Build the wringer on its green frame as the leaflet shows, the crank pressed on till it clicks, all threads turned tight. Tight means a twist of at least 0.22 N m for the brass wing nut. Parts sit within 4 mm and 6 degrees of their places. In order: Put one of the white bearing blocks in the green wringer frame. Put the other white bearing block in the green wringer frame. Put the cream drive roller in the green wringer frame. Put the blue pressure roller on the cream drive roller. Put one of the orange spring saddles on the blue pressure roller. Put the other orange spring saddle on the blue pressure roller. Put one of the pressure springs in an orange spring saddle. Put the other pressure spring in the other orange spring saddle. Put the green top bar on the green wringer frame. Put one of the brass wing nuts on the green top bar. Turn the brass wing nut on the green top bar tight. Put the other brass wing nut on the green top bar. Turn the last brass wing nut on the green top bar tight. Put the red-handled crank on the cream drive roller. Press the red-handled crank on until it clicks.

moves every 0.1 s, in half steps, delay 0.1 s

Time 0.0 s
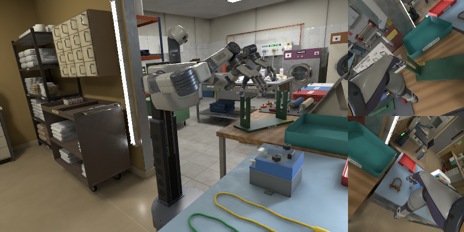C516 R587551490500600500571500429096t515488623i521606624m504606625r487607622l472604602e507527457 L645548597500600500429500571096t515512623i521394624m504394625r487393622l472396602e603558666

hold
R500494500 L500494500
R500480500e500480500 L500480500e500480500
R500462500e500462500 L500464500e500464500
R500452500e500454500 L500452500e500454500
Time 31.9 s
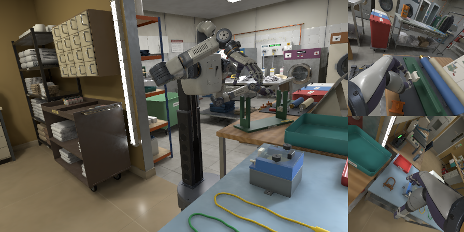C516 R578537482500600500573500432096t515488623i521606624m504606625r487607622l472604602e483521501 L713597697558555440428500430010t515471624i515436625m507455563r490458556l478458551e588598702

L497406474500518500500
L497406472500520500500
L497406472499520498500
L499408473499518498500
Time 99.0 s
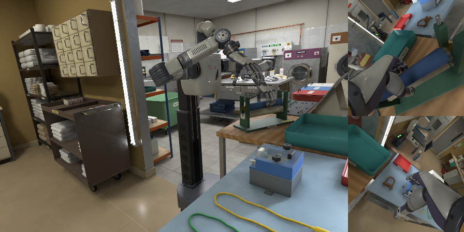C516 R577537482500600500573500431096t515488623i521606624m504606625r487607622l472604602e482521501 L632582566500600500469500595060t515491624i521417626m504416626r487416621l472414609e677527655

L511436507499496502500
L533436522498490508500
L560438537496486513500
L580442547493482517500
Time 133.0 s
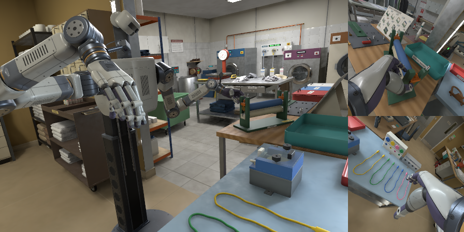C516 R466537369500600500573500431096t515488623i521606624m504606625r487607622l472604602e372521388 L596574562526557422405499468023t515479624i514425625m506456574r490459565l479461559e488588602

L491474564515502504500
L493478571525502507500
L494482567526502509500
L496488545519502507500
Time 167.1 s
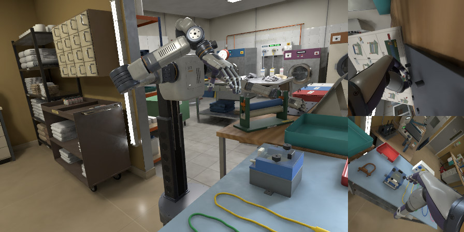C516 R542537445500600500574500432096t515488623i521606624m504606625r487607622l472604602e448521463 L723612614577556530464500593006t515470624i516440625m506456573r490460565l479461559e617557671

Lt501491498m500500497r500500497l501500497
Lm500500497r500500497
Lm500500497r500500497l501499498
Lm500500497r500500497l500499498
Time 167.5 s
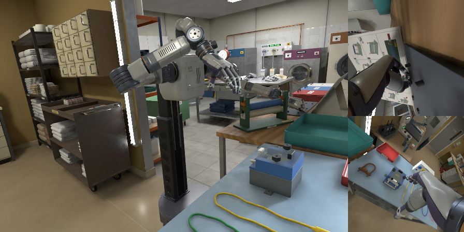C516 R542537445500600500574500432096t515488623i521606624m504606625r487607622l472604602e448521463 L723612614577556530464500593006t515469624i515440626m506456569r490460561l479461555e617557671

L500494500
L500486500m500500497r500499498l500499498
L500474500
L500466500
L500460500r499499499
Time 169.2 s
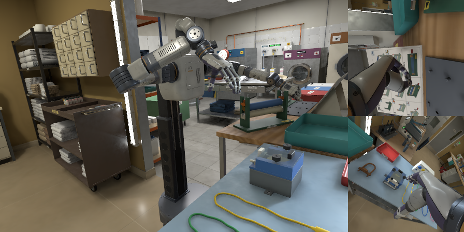C516 R542537445500600500574500432096t515488623i521606624m504606625r487607622l472604602e448521463 L710589608570570509487499599006t515469624i515440626m507456565r490459558l479459552e618530681

L446446477497530524500
L443440474499532527500
L441438471501534527500
L444438470503534526500
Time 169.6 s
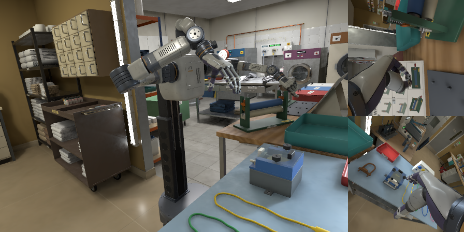C516 R542537445500600500574500432096t515488623i521606624m504606625r487607622l472604602e448521463 L699578603558581495508500600006t515469624i515440626m507456565r490459558l479459552e617524684

L443438472503532526500
L443438472506532524500
L443440472508532525500
L444440470510532525500
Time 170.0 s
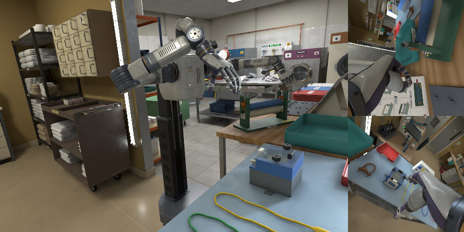C516 R542537445500600500574500432096t515488623i521606624m504606625r487607622l472604602e448521463 L686566597542590486531500595006t515469624i515440626m507456565r490459558l479459552e618525682

L446440471510532524500
L446442471513532522500
L446440471515532523500e540516436
L444442470515532523500e539512432
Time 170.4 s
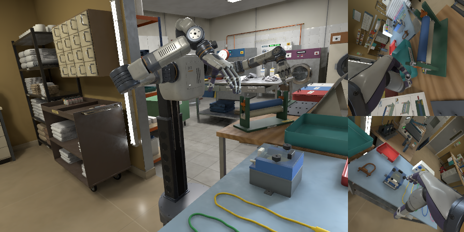C516 R543537445500600500574500432096t515488623i521606624m504606625r487607622l472604602e448521463 L675554591524596485551500586006t515469624i515440626m507456565r490459558l479459552e624531673

L441446467515530521500
L439456467517532521500
L437468464517532519500
L433482463518532517500
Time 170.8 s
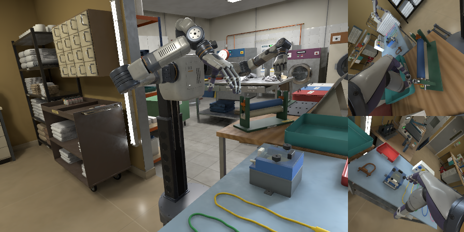C516 R542537445500600500574500432096t515488623i521606624m504606625r487607622l472604602e448521463 L662544584507599492569501572006t515469624i515440626m507456565r490459558l479459552e632533660

L428496461520530516500e518492449
L426504461520530516500e517480455
L424510460520532516500e514478458
L424514458521532514500e513480454
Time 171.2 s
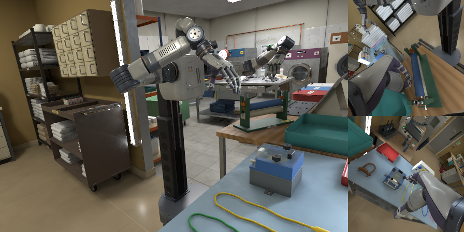C516 R542537445500600500574500432096t515488623i521606624m504606625r487607622l472604602e448521463 L647544577496600506583500556006t515469624i515440626m507456565r490458558l479459552e636532648

L422514458522532512500e512478447
L422512458522530510500e512476441
L422512458522530510500e511476437
Re502506499 L422514458523532508500e508476432
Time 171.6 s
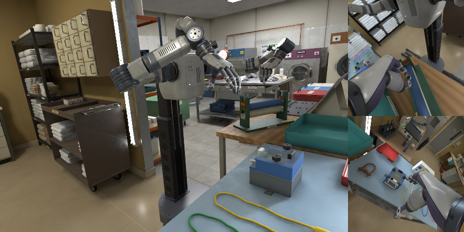C516 R542537445500600500574500432096t515488623i521606624m504606625r487607622l472604602e447520463 L631546569491597523593500536006t515469624i515440626m507456565r490458558l479459552e639527638

L420514457523532506500e505480422
L419512457523532506500e501478413
L420516459524530504500t500493498r500499500e496486410
L422514460524530503500e491492404
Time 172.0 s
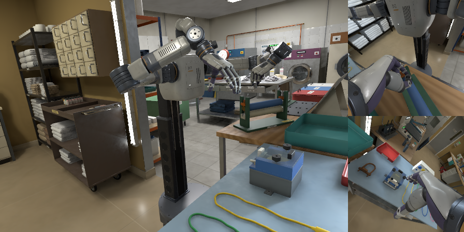C516 R542537445500600500574500432096t515488623i521606624m504606625r487607622l472604602e448521463 L615549561494591541599501514006t515469624i515440626m507456565r490458558l479459552e640523622

L424520460522528502500e486494407
Re498498501 L435530465520526501500e483490419
L454548477515518500500e487502442
L474558489508510500500e491518466
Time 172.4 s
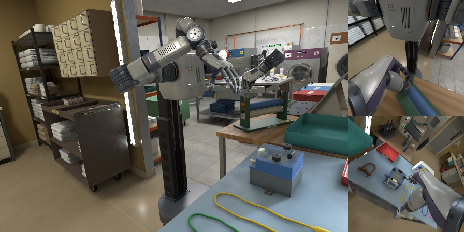C516 R542537445500600500574500432096t515488623i521606624m504606625r487607622l472604602e447520463 L601554554502584555600501494006t515469624i515440626m507456565r490458558l479459552e638521604

L490542497e496522491
hold
hold
L498500499
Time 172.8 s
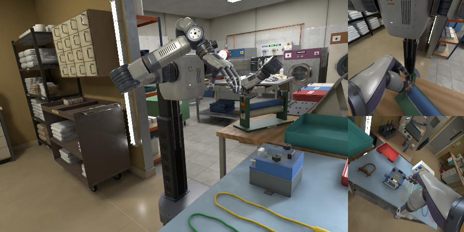C516 R543537445500600500574500432096t515488623i521606624m504606625r487607622l472604602e448521463 L599560553503582557600501492006t515469624i515440626m507456565r490458558l479459552e636523599

hold
L499504498499500498500
L496510499
L496514501499502498500
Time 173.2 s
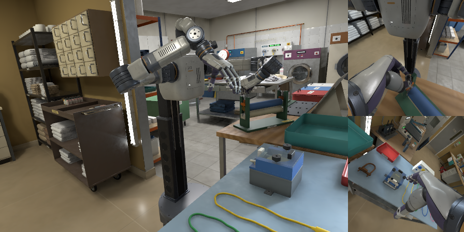C516 R542537445500600500574500432096t515488623i521606624m504606625r487607622l472604602e447521463 L599561553504583556600500492006t515469624i515440626m507456565r490458558l479459552e636524599

L498514499
L500514500
L500516500
L500518500
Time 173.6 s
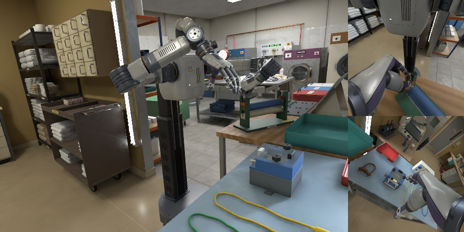C516 R542537445500600500574500432096t515488623i521606624m504606625r487607622l472604602e448521463 L598564553505583556600500491006t515469624i515440626m507456565r490458558l479459552e636525599

L500518500
L500514500
hold
hold
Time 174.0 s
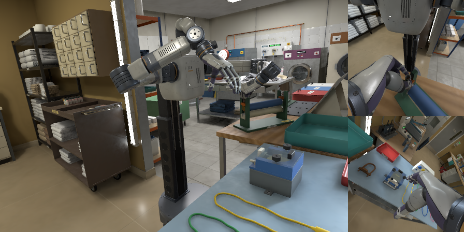C516 R542537445500600500574500432096t515488623i521606624m504606625r487607622l472604602e448521463 L598567553505583556600500491006t515469624i515440626m507456565r490458558l479459552e636527599

hold
L500500500t501495499i501505498
Lt500499500i500501500
Lt500502500i500498500
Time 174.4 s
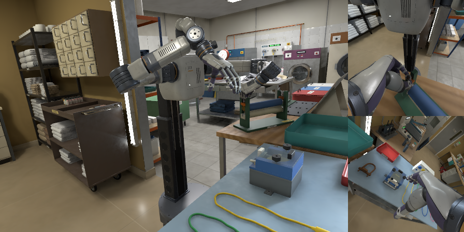C516 R542537445500600500574500432096t515488623i521606624m504606625r487607622l472604602e448521463 L598567553505583556600500491007t515469624i516440626m507456565r490458558l479459552e636527599

Lt500504500i500496500
Lt500506500i499492500m500500501r500500501l500500501
Li499493500m500500502r500502503l500501504
Lt500501500r500502504l500501503
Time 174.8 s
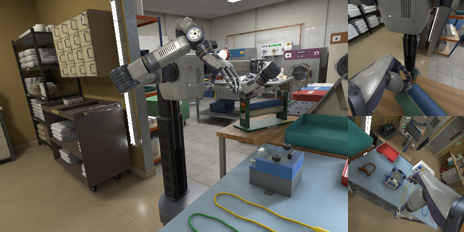C516 R542537445500600500574500432096t515488623i521606624m504606625r487607622l472604602e448521463 L598567553505583556600500491015t515474625i515434626m507456566r490458558l478459553e636527599

Li500500499m500502505r500502504l500500503
Lr500501503l500500503
Lm500502504r500500502l500500502
L500496500m500500502r500500502l500500502
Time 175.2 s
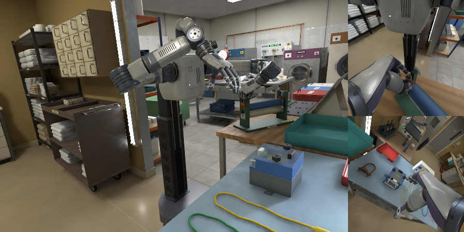C516 R542537445500600500574500432096t515488623i521606624m504606625r487607622l472604602e448521463 L598567553505583556600500491014t515474625i515432625m507458571r490460563l478460557e636527599

L500484500m500499502r500500502
L500466500
L500446500r500499501l501501501e502466501
L500440500m499499501
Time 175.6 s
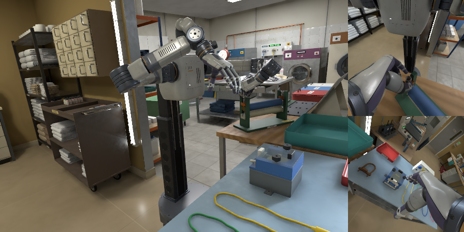C516 R543537445500600500574500432096t515488623i521606624m504606625r487607622l472604602e448521463 L598563553505583556600500491015t515474625i515432625m507458573r490460565l478460559e636526599

L500460500m499499501
Lm500499501
hold
hold
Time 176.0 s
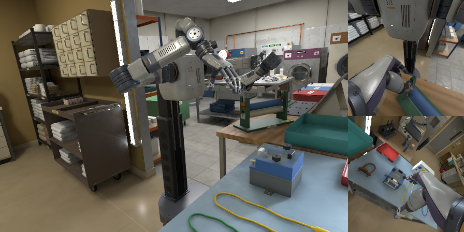C516 R542537445500600500574500432096t515488623i521606624m504606625r487607622l472604602e448521463 L598556553505583556600500491015t515474625i515432625m506457573r490460566l479461559e636521599

Lm500500501
hold
Li500500501
Lt500506501i501492502m499500507
L500500500t500518502i501481502m498492527
Lt500530500i504472500m498466545
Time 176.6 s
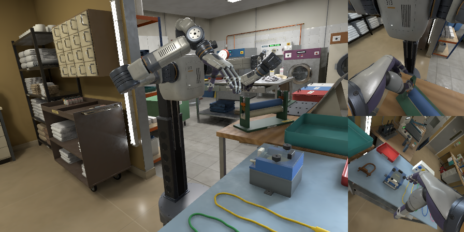C516 R542537445500600500574500432096t515488623i521606624m504606625r487607622l472604602e448521463 L598556553505583556600500491017t515475625i515430626m506457576r490460566l479461559e636521599

Lt501531497i507472497m498445541
Li506481496m500448522
Li505491498m503468505
Lm502487499
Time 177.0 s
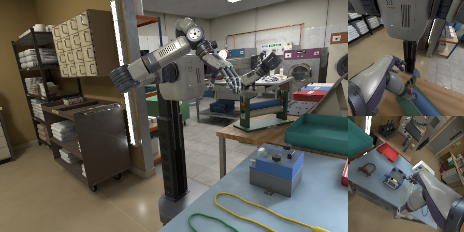C516 R542537445500600500574500432096t515488623i521606624m504606625r487607622l472604602e448521463 L598556553505583556600500491092t515509624i522397625m504407626r490460566l479461559e636521599

hold
hold
Lm500499500
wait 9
L527498524496484499500t500483501i500515501m500513500
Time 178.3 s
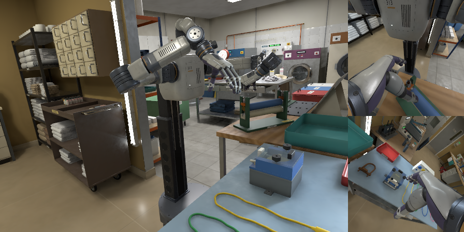C516 R542537445500600500574500432096t515488623i521606624m504606625r487607622l472604602e448521463 L598556553505583556600500491096t515512623i524394624m506393625r490460566l479461559e636521599

L551498547492468500500
L569498565490460499500t499485501i500513500m500513500
L569498567490462499500t499487500i500511500m500512500e514498614
L567496564492462500500t500485500i500512500m500512500e506492614
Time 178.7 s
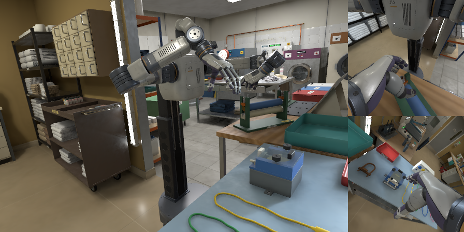C516 R542537445500600500574500432096t515488623i521606624m504606625r487607622l472604602e448521463 L606556560496585552600499508073t515496624i524409625m506406625r490460566l479461559e640521614

L562494561492462498500t500487500i500512500m500512500
L564496561492462498500t500495500i500511500m500512500
L564496561491462495500t500498500i500505500m500510500
L565498564491462495500t500498500i500504500m500505500
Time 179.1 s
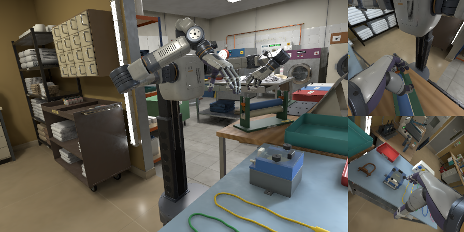C516 R542537445500600500574500432096t515488623i521606624m504606625r487607622l472604602e448521463 L619555573484588544594500535044t515481624i524424625m506422625r490460566l479461559e640521636

L564498563493462496500t500501500i500501500m501500500
L566498562493462496500t500497500i500504500m500501500
L565496559493462494500t500498500i500501500m500501500
L564496561493462494500t500496500i500502500m500502500
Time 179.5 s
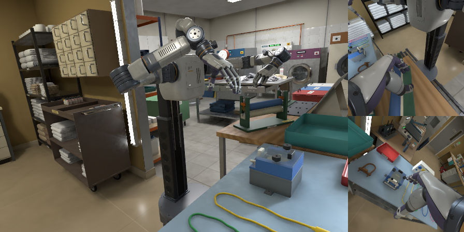C516 R543537445500600500574500432096t515488623i521606624m504606625r487607622l472604602e448521463 L632555585476591533581500559039t515481624i524428625m506426625r490460566l479461559e635521655

L562498563493462494500t500499500i500499500
L562500563494462492500
L560504562494462492500
L560512560494462490500m500499500
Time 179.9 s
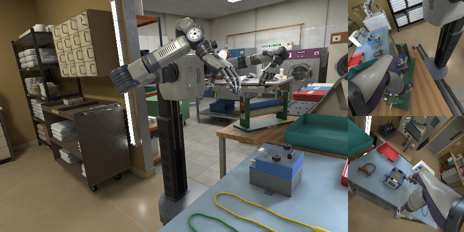C516 R542537445500600500574500432096t515488623i521606624m504606625r487607622l472604602e448521463 L644554598472594522562500578035t515478625i524428625m506428625r490460566l479461559e628522668

L559522558496462491500
L557530555496462491500
L554538554496462491500
L554542554498462491500
